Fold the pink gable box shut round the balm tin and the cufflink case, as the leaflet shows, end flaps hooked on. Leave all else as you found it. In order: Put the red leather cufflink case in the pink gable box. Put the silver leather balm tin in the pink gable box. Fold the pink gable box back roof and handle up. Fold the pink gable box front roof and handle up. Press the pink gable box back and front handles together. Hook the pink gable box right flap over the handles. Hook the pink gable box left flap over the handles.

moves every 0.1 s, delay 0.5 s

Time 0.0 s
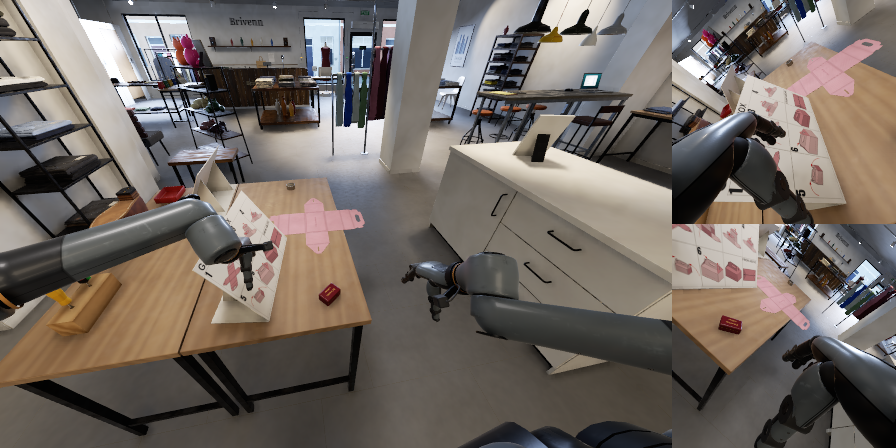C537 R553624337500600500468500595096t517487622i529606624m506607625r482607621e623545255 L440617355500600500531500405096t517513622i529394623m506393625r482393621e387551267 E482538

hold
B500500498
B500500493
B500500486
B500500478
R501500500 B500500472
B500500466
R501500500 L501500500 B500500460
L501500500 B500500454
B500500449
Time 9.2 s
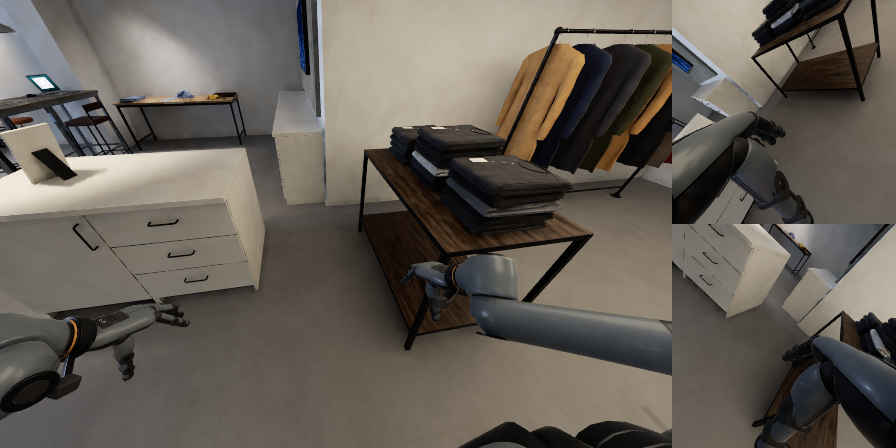C537 R553624337500600500468500595096t517487622i529606623m506607625r482607621e623545255 L403624307500600500462500407096t517513622i529394623m506393625r482393621e374552200 E482538

B503500501
B506500504
L499501501 B510500507
B513500511
B517500513
B520500515
B523500517
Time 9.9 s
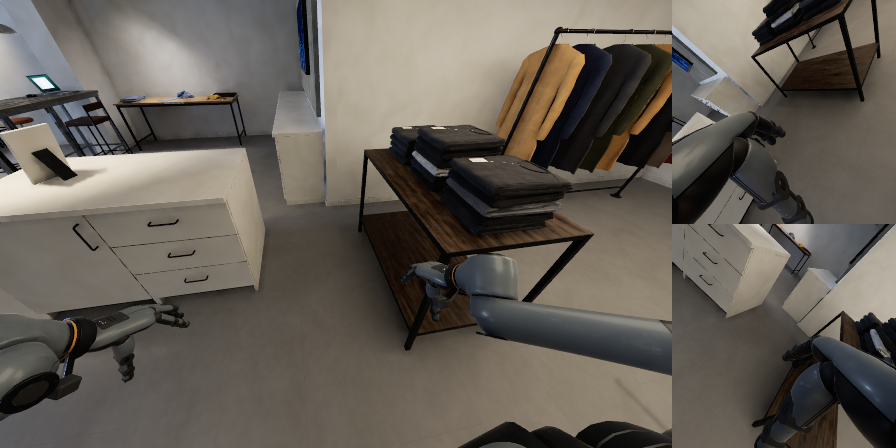C537 R553624337500600500468500595096t517487622i529606623m506607625r482607621e622545257 L403624307500600500462500407096t517513622i529394623m506393625r482393621e374552201 E482538

B526501519
B529501521
R499500501 B533501523
B536501524
B539501527
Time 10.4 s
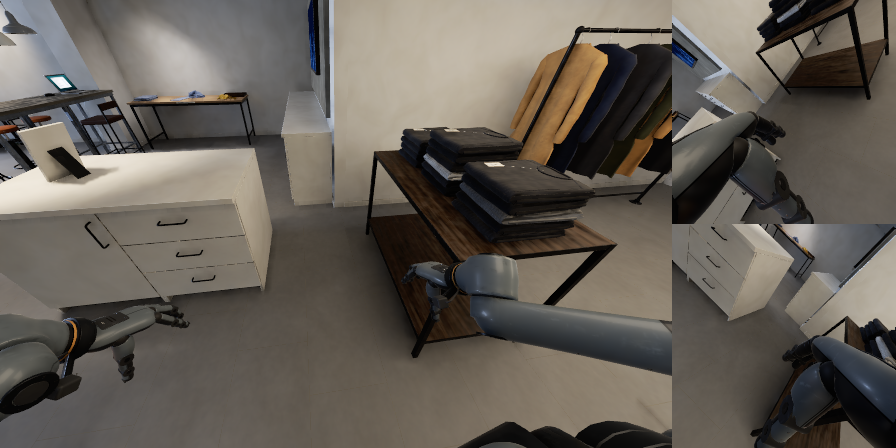C537 R553624337500600500468500595096t517487622i529606623m506607625r482607621e622545258 L403624307500600500462500407096t517513622i529394623m506393625r482393621e373552201 E482538

B541501529
B544501532
L499500499 B547502534
B550502536
B552502536
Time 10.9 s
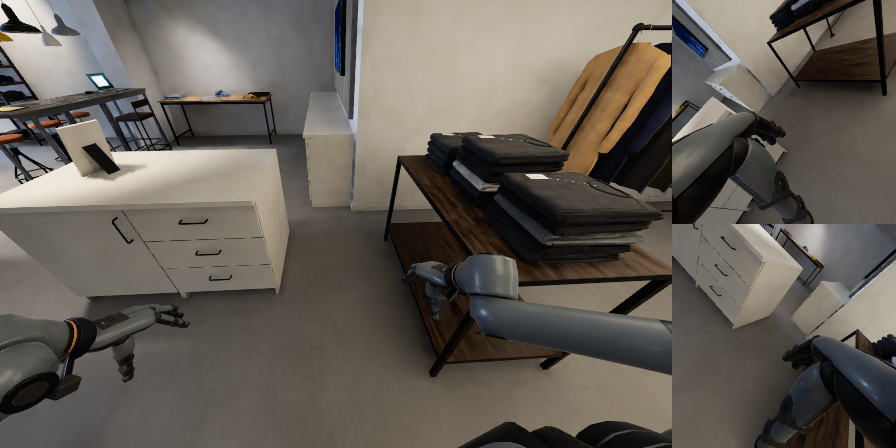C537 R553624337500600500468500595096t517487622i529606623m506607625r482607621e622545259 L403624307500600500462500407096t517513622i529394623m506393625r482393621e373552201 E482538

B555502537
B557502540
B559502541
B561502543
B563503545
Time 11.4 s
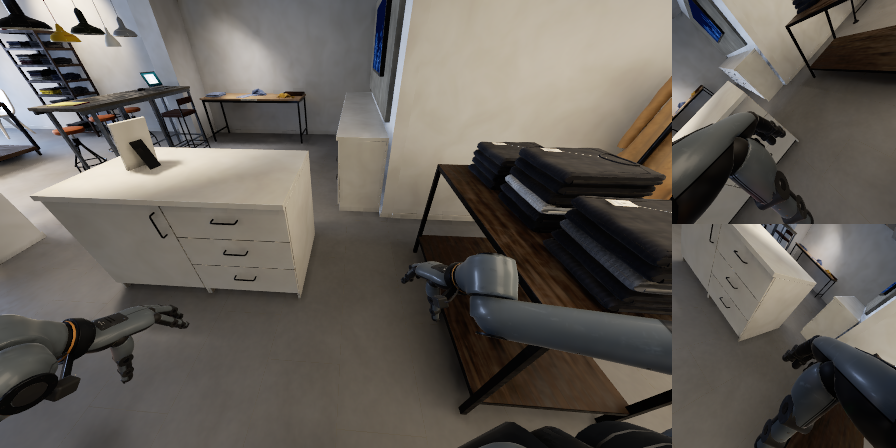C537 R553624337500600500468500595096t517487622i529606623m506607625r482607621e621545260 L403624306500600500463500407096t517513622i529394623m506393625r482393621e373551201 E482538

B565503547
B567503547
R498500501 B568503546
B569503548
B570503549
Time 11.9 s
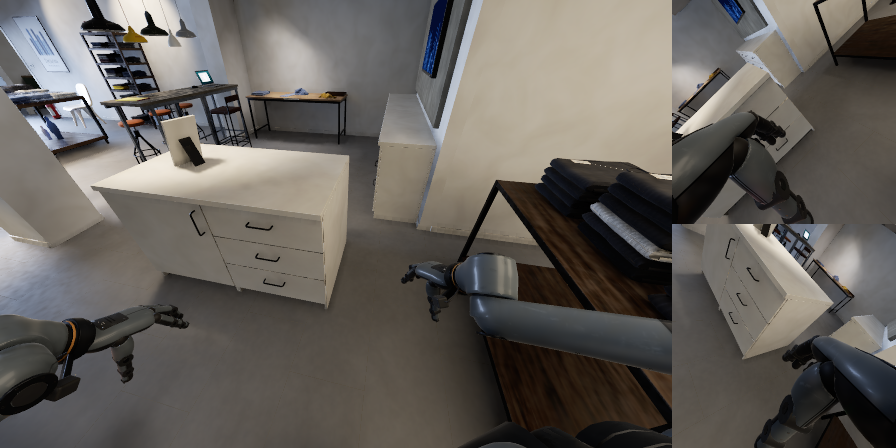C537 R553624337500600500468500595096t517487622i529606624m506607625r482607621e621545261 L403624306500600500462500407096t517513622i529394623m506393625r482393621e373551201 E482538

B571504551
B572504552
B573504551
B573504549
B574504551
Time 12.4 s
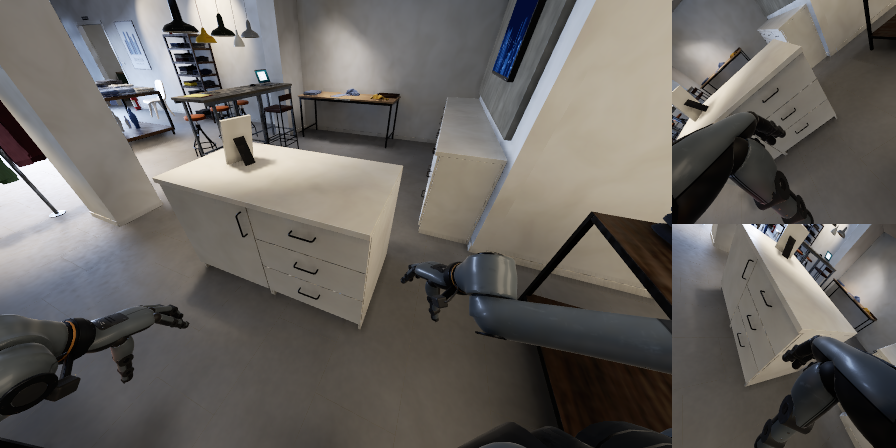C537 R553624337500600500468500595096t517487622i529606623m506607625r482607621e620544262 L403624306500600500462500407096t517513622i529394623m506393625r482393621e373551201 E482538

B575504552
B575504552
B575504553
B574504552
B574504551
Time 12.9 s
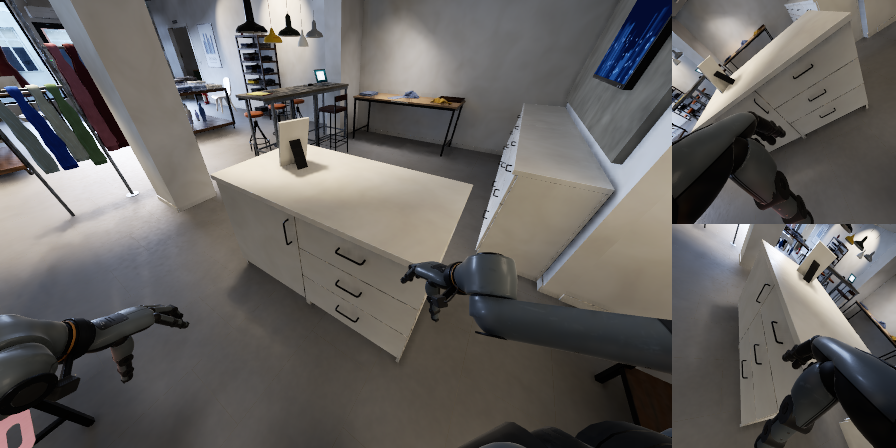C537 R553624337500600500468500595096t517487622i529606623m506607625r482607621e620544262 L403624306500600500462500407096t517513622i529394623m506393625r482393621e373551201 E482538

B574504551
B573504551
B572504550
B571504549
B570504548
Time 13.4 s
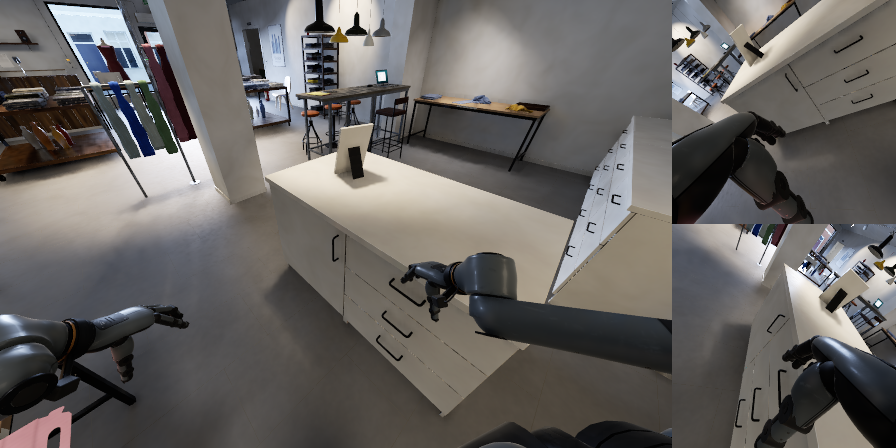C537 R553624337500600500468500595096t517487622i529606623m506607625r482607621e620544262 L403624306500600500462500407096t517513622i529394623m506393625r482393621e373551201 E482538

B569504547
B568504546
B566503544
B564503542
B563503542
